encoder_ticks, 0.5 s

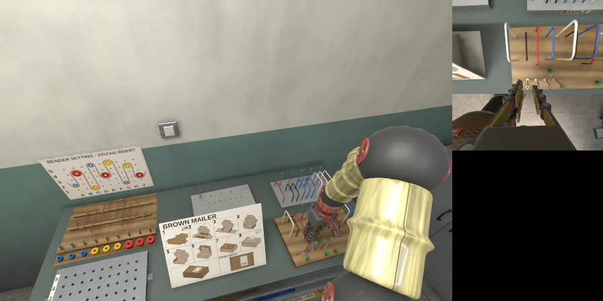R joints 39 11 39 104 1 26 -41, 386 -290 1030, 0 1 -100, 0 -100 -1, 22. Torso joints 399. Base. Camera 55 166 1898, 72 -19 -67, -25 -97 0
2497,2169,2492,3236,2061,2343,1584,22,399,0,0,2048

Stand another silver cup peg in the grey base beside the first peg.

2500,2186,2505,3231,2049,2318,1592,22,399,0,0,2048
